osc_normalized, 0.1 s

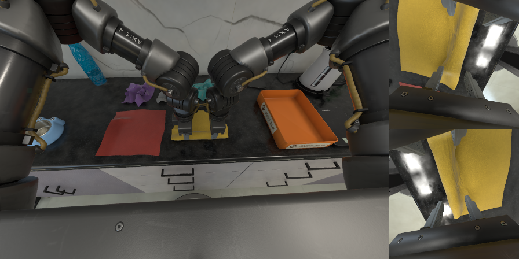R 422 -100 53, 9 -1 -100, 100 -2 9, 50. L 423 15 53, 8 0 -100, -100 1 -8, 50. Base. Head -3 56. Camera 120 -4 518, 56 -3 -83, -5 -100 0

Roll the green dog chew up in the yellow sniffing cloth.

[-0.002, 0.000, -0.032, -0.002, -0.017, -0.001, 0.10, -0.001, 0.000, -0.032, 0.000, -0.019, -0.012, 0.09, 0.000, 0.000, 0.000, 0.000, 0.000]
